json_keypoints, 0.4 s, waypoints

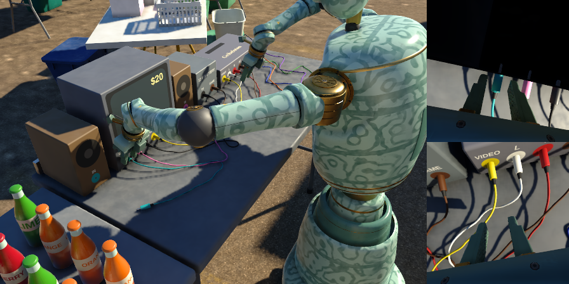R 567 -223 79, 38 0 -93, 1 -100 0, 32. L 649 407 48, 38 -3 -92, -4 -100 2, 32. Base. Camera -138 1057 804, 46 -67 -59, -84 -54 -4
{"right": {"points": [521.8, -223.9, 189.7, 567.0, -197.6, 78.7, 567.5, -249.2, 78.6]}, "left": {"points": [602.8, 410.9, 159.2, 647.4, 380.8, 48.7, 649.7, 433.2, 47.8]}, "base": [0.0, 0.0, 0.000]}

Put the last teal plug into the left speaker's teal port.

{"right": {"points": [521.7, -223.9, 189.7, 566.9, -197.6, 78.7, 567.3, -249.2, 78.6]}, "left": {"points": [594.1, 413.0, 170.9, 638.6, 382.9, 60.5, 640.8, 435.2, 59.5]}}
